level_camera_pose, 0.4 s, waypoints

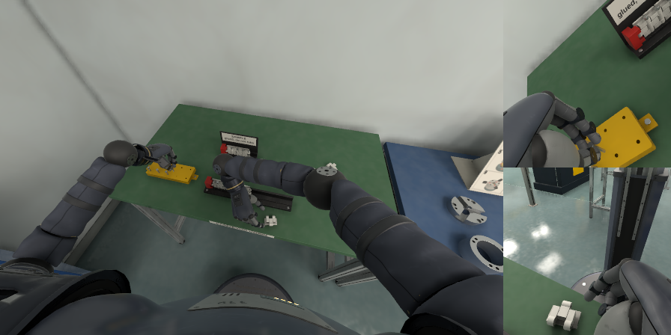R 35 615 243, 58 81 -3, -4 -1 -100, 28, tips 15 17 125, 15 77 125, 6 44 74, -10 40 66, -21 39 59. L -308 560 417, -4 100 3, -24 2 -97, 0, tips 16 -41 125, 24 -57 125, 6 -52 125, -10 -41 60, -22 -40 55. Base. Head 7 54. Camera 651, 0 81 59, 100 0 0
R509654311558581497496499400028t500500500i500500500m500500500r500500500l500500500 L423640354496600503476502403000t500500500i500500500m500500500r500500500l500500500 B500500500 E500500

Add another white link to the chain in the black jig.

R509654310559581500501499400028m500500499l499500500 Lt501495499i499504499m500501499r500500499
